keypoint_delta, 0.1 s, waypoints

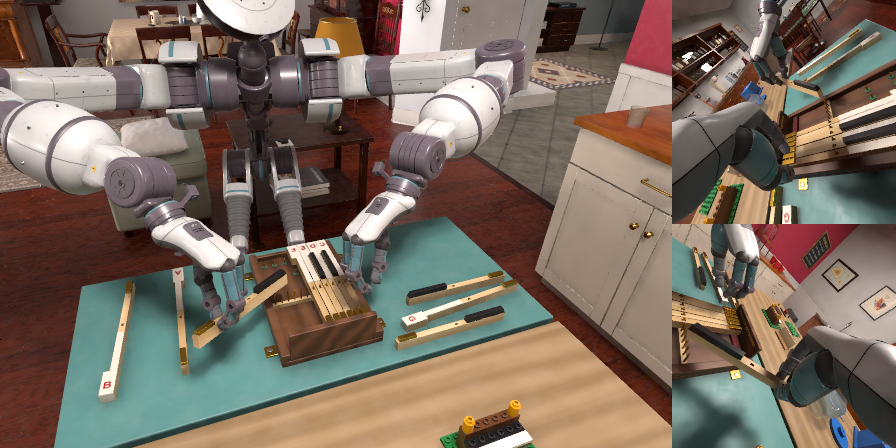R -182 527 546, 8 95 -30, 86 -22 -45, 7, tips 22 45 154, 30 71 156, 6 72 155. L 68 551 668, 5 97 -23, 74 12 66, 21, tips 21 -37 153, 30 -79 154, 6 -79 154. Base. Camera 651, 1 54 84, 100 -1 0

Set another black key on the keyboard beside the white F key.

R523494514510498499501502511t499518494i499490497m500493497 L528502511503500500505496486t500500500i500500500m500499500 B501500500
